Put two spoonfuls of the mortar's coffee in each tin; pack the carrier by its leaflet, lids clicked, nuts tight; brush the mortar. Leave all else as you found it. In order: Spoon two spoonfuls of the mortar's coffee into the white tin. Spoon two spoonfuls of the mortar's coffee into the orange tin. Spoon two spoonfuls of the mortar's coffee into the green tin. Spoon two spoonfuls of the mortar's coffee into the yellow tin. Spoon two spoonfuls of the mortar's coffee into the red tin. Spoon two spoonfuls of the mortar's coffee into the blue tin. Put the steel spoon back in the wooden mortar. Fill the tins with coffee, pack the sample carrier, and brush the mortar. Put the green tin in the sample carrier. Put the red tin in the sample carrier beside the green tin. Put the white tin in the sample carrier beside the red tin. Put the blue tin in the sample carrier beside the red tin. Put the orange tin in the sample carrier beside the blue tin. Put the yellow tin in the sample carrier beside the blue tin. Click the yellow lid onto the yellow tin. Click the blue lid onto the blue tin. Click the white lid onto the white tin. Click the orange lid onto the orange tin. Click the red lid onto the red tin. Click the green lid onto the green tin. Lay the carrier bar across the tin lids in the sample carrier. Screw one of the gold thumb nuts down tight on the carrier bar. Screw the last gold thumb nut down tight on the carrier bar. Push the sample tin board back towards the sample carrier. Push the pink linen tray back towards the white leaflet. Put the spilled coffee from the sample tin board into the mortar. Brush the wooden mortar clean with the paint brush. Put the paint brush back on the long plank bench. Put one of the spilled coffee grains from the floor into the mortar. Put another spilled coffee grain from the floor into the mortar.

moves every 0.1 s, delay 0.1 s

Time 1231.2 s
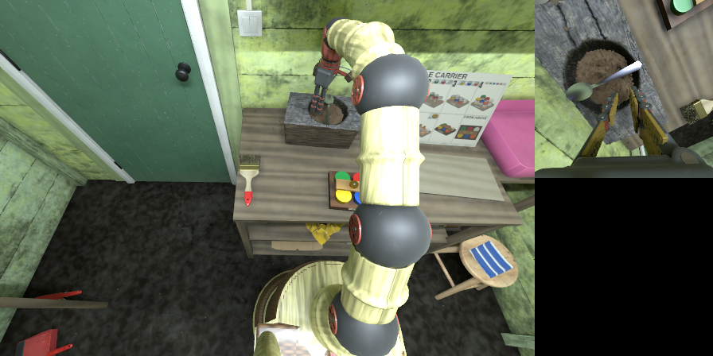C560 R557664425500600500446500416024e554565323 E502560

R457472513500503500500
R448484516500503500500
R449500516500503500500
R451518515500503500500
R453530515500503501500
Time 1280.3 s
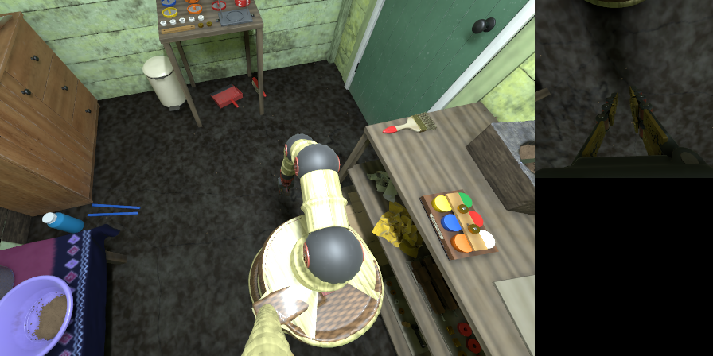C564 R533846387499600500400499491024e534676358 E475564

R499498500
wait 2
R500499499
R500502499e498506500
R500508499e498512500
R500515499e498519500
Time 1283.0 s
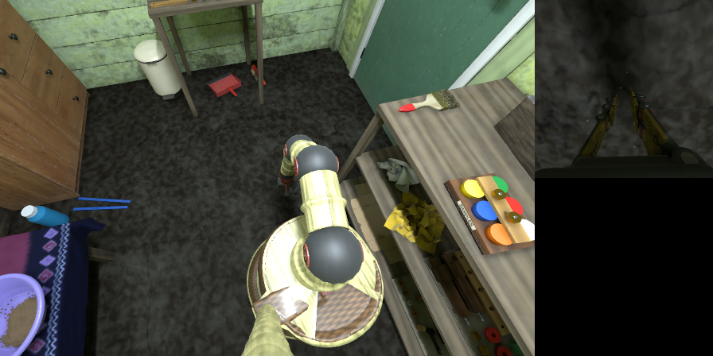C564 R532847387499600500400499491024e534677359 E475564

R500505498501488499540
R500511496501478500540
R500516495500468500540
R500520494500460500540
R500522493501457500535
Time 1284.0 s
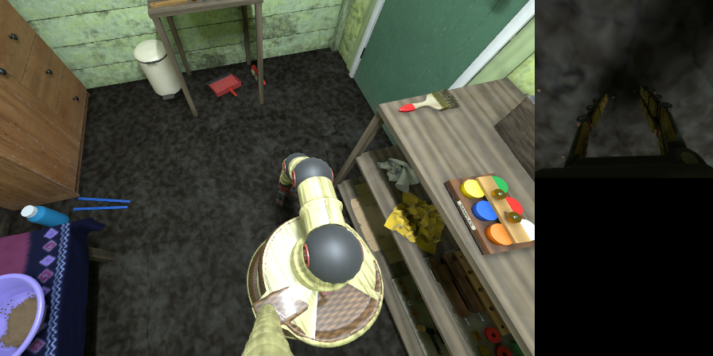C564 R532867383500600500445500417068e534698350 E475564

R500501500
hold
hold
R500502500
R499505500
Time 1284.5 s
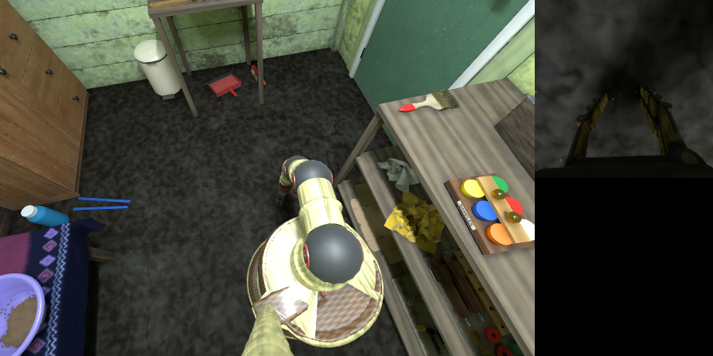C564 R532867383500600500444500417068e534699350 E475564

R499507500500501500500
R499506500
R499503501
hold
hold
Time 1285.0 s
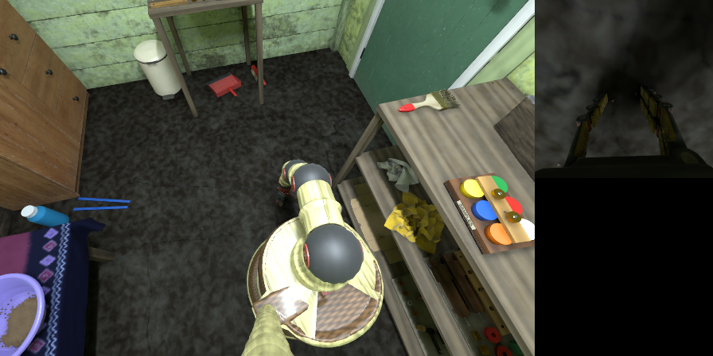C564 R532870383500600500444500417068e534702348 E475564

R499502500501500500490
R499502500501500500490
R499502500500500500490
hold
hold
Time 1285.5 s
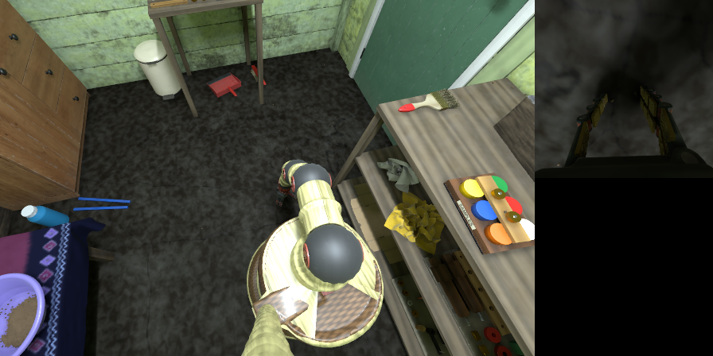C564 R532870384500600500444500417064e534702349 E475564

R500502499500500500490
R500502498500500500490
R500503498501500500490
R500503498500500500490
R500503499500500500490
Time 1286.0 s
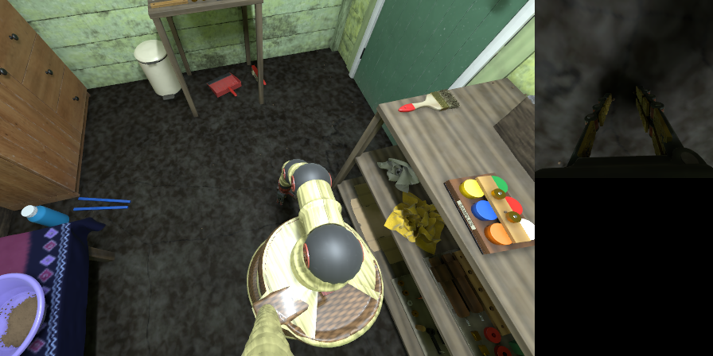C564 R532870384500600500444500417050e534702349 E475564

R500503498500500500490
R500503497500500500490
R500503497500500500490
R500503497500500500490
R500503497500500500490
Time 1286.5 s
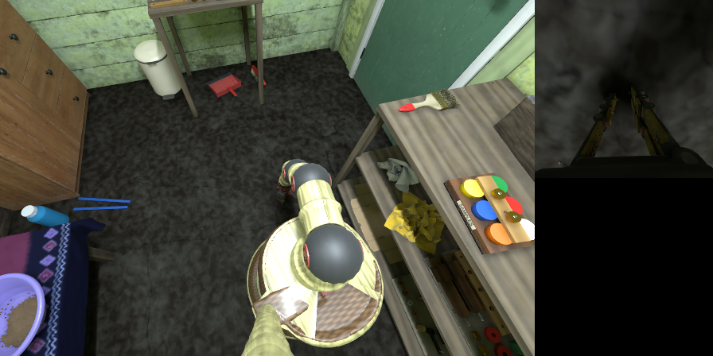C564 R532870384500600500443500418028e534702349 E475564

R501503497500500500490
R501503497500500500490
R500498500500500500491
R500498500500500500492
R500498501500500500494
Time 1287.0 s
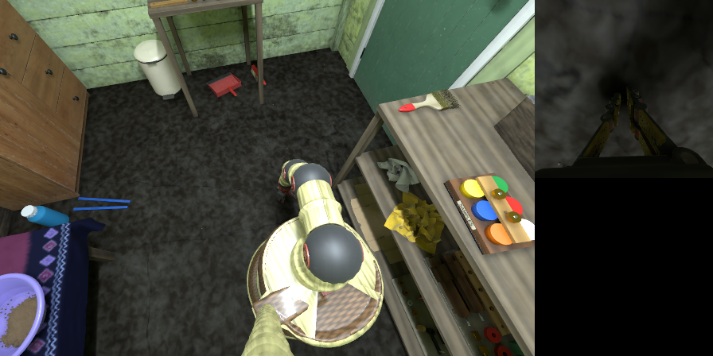C564 R532870383500600500443500418006e534702348 E475564

hold
hold
hold
R500493498501501500500
R501485495501502500500
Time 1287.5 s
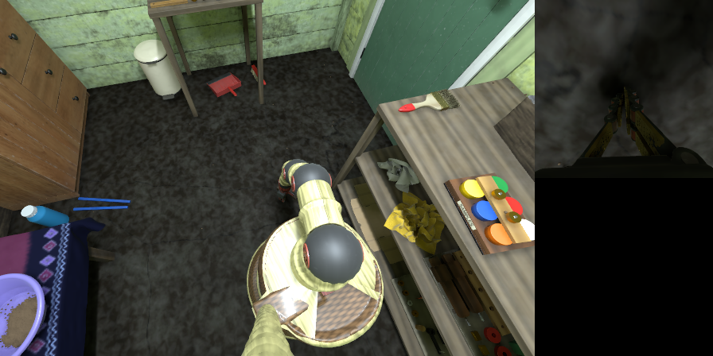C564 R532869383500600500443500418003e534701349 E475564

R501470491501503500500
R501457487500504500500
R502449483500505500500
R502446479499506500500e498441526
R503443478499507500500e498439532
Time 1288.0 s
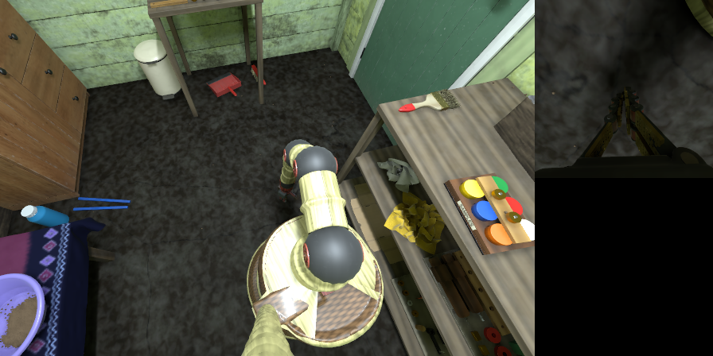C564 R533847375500600502436501423003e533674359 E475564

R504439481499509500500
R507437485499511500500
R510436490499512500500
R513436494498514500500
R516436499498516500500
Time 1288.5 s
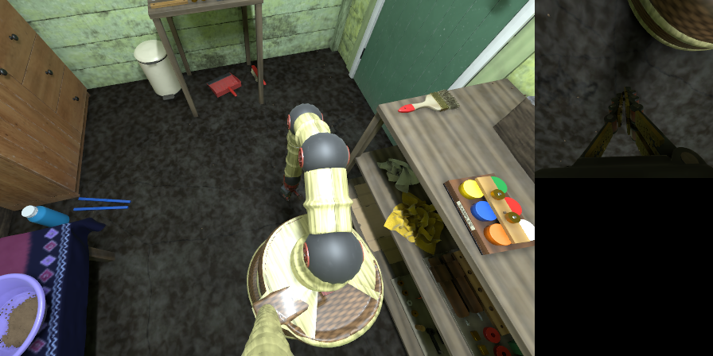C564 R537814368500600502422501438003e536640366 E475564

R519437501499517500500
R522438500499518500500
R524438500499518500500
R525438500499519500500
R526439499499519500500
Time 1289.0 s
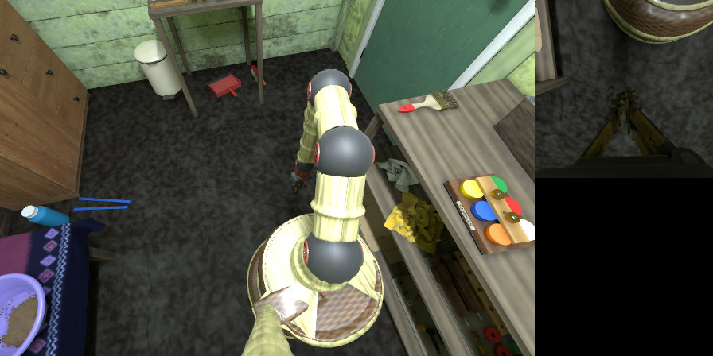C564 R547783368500600501407501464003e545613362 E475564

R528440498499519500500
R529440497499519501500e523448475
R530441496499519500500
R531442493499519500500
R532442494499518500500
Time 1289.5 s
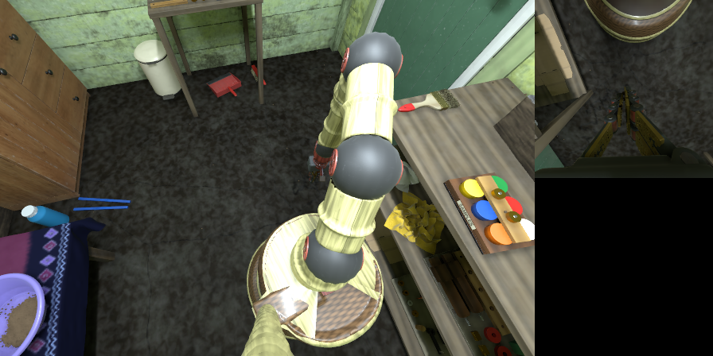C564 R562750367500600501400500498003e557581349 E475564

R533442494499517500500
R533442492499517500500
R534443490499516500500
R534443489499514500500
R534443488499513499500
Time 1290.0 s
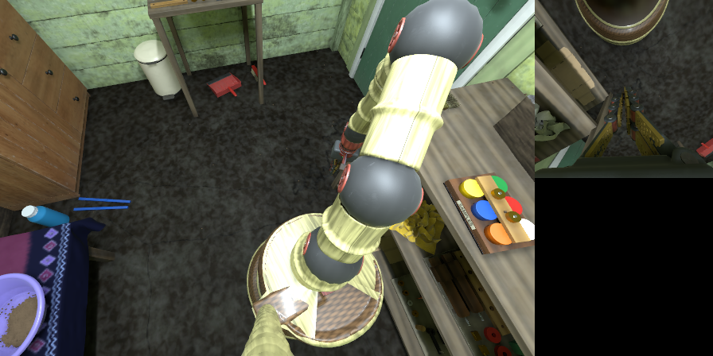C564 R580720363499600501404499529003e564556327 E475564

R534444487499512499500
R534444485499511500500
R534444484499510500500
R534445483499510499500
R534445481499510499500
